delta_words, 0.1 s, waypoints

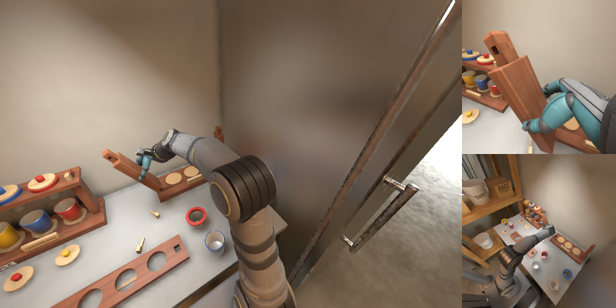R -324 444 454, -52 78 -36, -52 4 85, 55, tips 12 9 105, 19 77 107, 5 75 105. Base. Camera 711, 0 62 78, 100 0 0

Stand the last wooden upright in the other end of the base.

R left 20 down 40 away 110 tipnear 7 ccw 1 tipleft 16 close 15t503534491i499491502m500480496 B500499500
